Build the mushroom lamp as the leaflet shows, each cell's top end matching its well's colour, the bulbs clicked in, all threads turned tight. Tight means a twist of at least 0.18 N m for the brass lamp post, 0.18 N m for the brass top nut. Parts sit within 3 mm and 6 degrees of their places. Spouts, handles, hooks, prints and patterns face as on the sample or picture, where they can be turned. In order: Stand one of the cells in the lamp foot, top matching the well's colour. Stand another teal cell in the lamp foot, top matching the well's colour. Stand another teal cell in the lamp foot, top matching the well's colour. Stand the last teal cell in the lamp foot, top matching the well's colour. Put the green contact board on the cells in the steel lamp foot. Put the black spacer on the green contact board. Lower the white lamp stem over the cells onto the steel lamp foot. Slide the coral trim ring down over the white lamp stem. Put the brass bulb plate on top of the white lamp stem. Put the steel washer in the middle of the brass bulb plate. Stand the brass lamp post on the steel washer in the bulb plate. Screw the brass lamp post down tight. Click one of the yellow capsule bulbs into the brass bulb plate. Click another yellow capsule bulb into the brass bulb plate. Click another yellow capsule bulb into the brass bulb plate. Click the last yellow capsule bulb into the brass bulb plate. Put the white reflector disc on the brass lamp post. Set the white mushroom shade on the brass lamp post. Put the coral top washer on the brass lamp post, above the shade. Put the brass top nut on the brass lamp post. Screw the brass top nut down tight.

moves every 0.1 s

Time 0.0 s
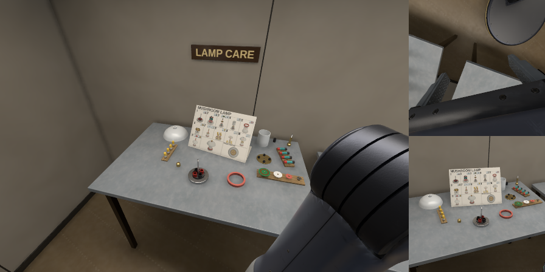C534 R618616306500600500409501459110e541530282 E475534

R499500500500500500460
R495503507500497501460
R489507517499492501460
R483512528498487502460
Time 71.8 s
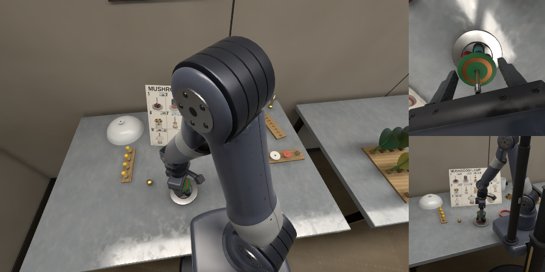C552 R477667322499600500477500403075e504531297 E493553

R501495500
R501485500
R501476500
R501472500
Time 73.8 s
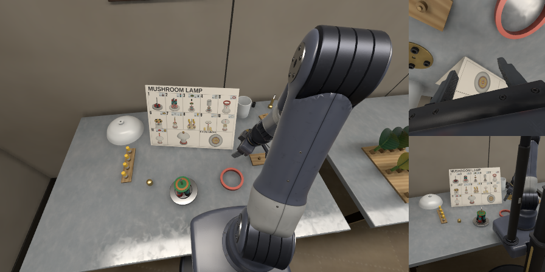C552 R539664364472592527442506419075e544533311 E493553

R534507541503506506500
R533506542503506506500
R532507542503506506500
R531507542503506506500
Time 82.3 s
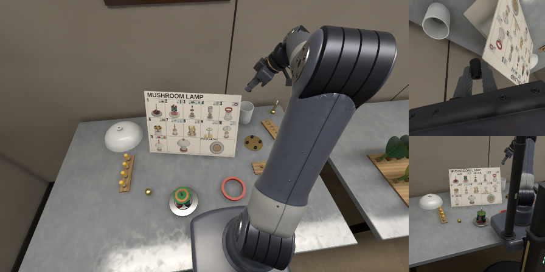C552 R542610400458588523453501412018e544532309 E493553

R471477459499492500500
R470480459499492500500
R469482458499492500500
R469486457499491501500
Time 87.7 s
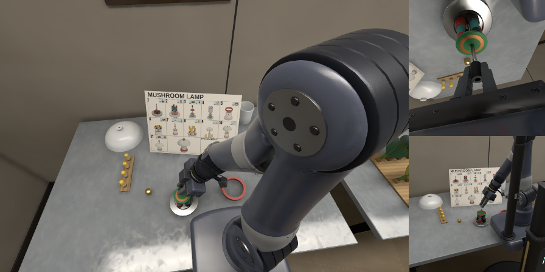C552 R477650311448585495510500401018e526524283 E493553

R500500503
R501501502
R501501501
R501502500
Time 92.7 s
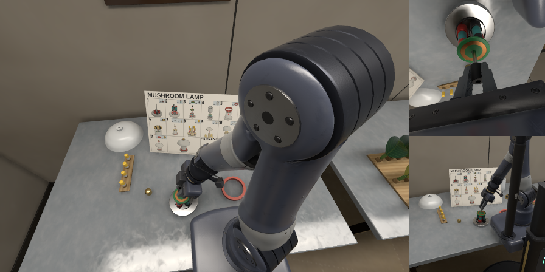C552 R476655311456589495511500401018e522525287 E493553

R501500501
R501501501
R501503501
hold
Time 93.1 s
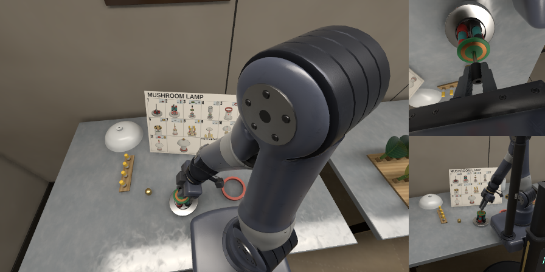C552 R476655311455589495511500401018e521525287 E493553

hold
hold
R501507501
R501513501
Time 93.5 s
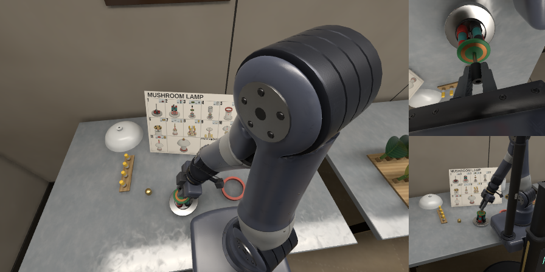C552 R476657311455589495511500401018e520525289 E493553

R500515501
R501514501
R501512501
R501509501
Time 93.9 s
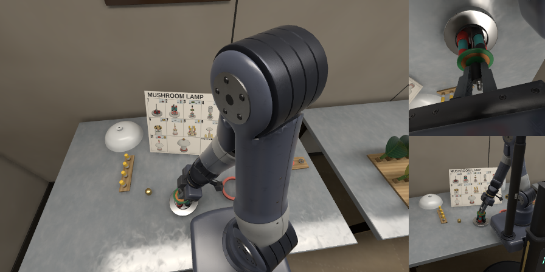C552 R476663311456589495511500401018e515528297 E493553

hold
hold
hold
R501502501500500500510
hold
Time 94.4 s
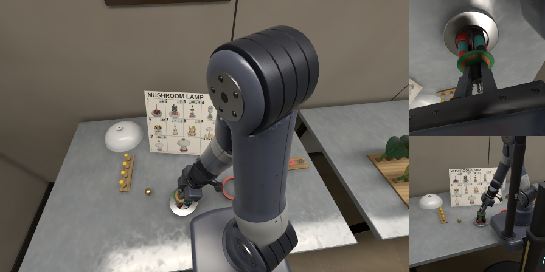C552 R476663311455589495511500401021e514529298 E493553

hold
hold
R501498499
R501491499
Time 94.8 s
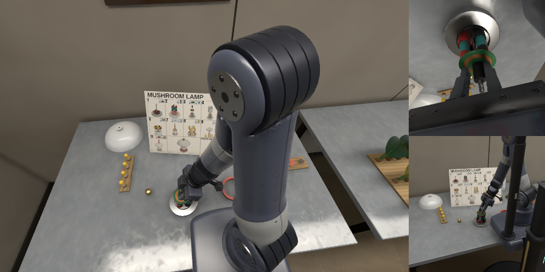C552 R476663311455589495511500401028e514528297 E493553

R500482499
R500476499
R501477499
R501480500
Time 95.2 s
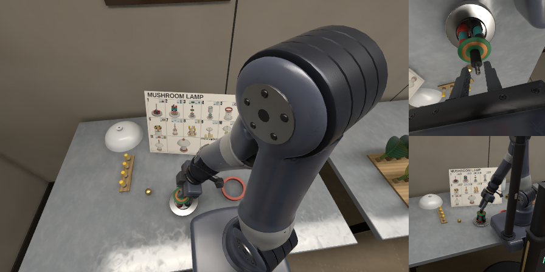C552 R476654311455589496511500401028e522524286 E493553

R501487500
hold
hold
hold
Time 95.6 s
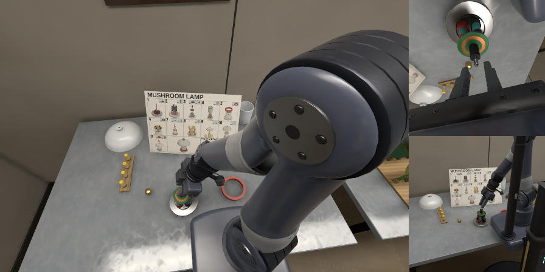C552 R476651311455589496511500401028e525523282 E493553

hold
R500491512500500500540
R501481525500501499540
R501473536500501499540
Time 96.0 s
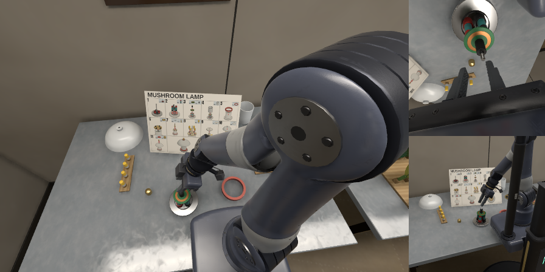C552 R476647316455589496510500401039e527523280 E493553

R501469542500501499540
R503468545500501499540
R504468546500501498540
R504469545500501498533
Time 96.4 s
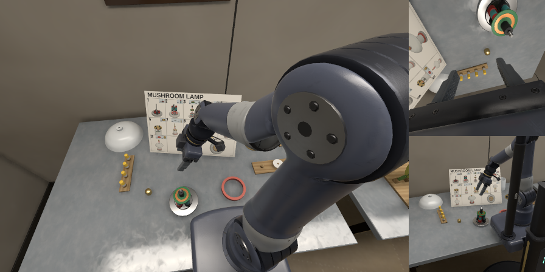C552 R477633335457590496509500400075e528523281 E493553

R504471545500501499500
R505470547500501499500
R506472546500501498500
R508472546500502498500
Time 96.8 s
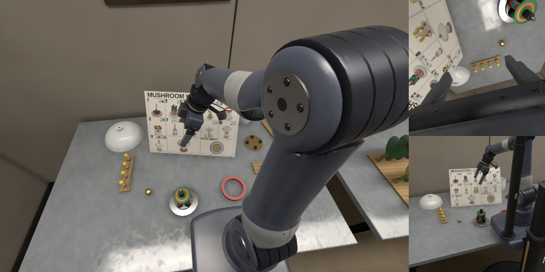C552 R479621355459591496508499400099e527524288 E493553

R509473546500502498500
R511475548500502497500
R512477548500501497500
R515479549500502497500
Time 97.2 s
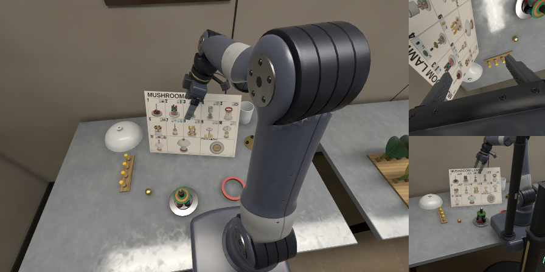C552 R484610376463593496505498400099e525528300 E493553

R517481548501502497500
R520485549501502497500
R523489548500503496500
R527495547500503495500
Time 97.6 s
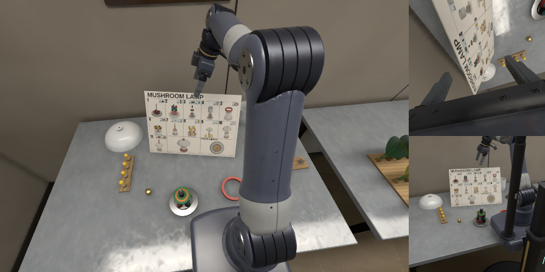C552 R492603397468595497502498400099e525535316 E493553

R531500546501503495500
R535508542501504495500
R537514537501504494500
R538521532500504494500
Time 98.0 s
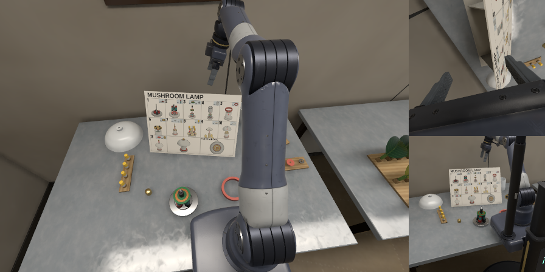C552 R507606415476597499496498400099e528546331 E493553

R539526526500505494500
R541531521500505494500
R540534516501504494500
R540537512501504494500
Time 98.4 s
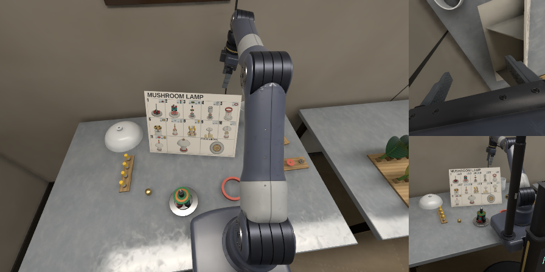C552 R524620425484599500490498401099e533556341 E493553

R540537509500505494500
R540539506500505494500
R538539504500505494500
R538539501500505494500
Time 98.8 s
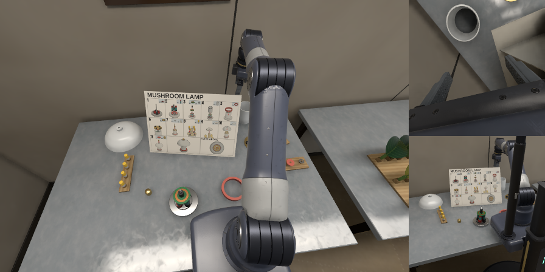C552 R541637428492600500482499402099e539562345 E493553

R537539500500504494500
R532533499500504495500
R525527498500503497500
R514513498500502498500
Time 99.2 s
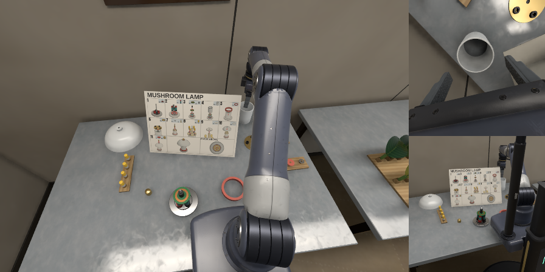C552 R555652428499600500477500403099e544568348 E493553

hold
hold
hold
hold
